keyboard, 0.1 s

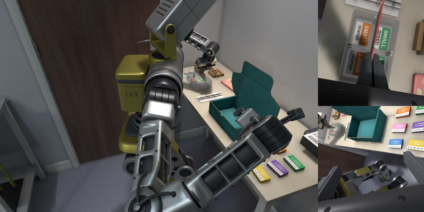R 253 435 484, 22 61 76, 63 51 -59, 110. L 237 623 1235, -15 87 47, 95 0 30, 1. Base. Camera 720, -2 58 82, 100 4 0

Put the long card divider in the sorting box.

L> f4 x1
